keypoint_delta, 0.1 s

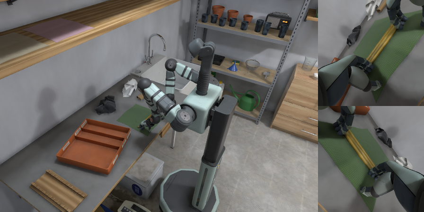R 27 1174 1326, -2 100 0, -90 -2 44, 39, tips 12 15 105, 17 64 106, 3 68 105, -10 65 102. L -59 1173 1190, 1 100 2, 77 0 -64, 38, tips 12 -14 105, 18 -65 105, 3 -65 105, -10 -65 102. Base. Camera 2039, 2 62 78, 100 -3 0

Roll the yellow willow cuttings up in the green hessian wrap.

R496500502505499498496499502t500498500i500501500m500502500r500501500 L496501502504499497497499503t500501500i500499500m500499500r500499500 B500500500
